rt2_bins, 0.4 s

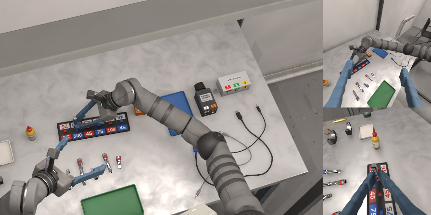R 654 102 917, 7 73 -68, 100 -9 1, 11. L 399 140 1243, 46 -70 -54, -83 -55 0, 124. Camera -167 212 2703, 39 -21 -89, -34 -94 7

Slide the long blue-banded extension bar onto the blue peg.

0 128 128 122 128 128 130 254 128 128 128 128 128 128 0
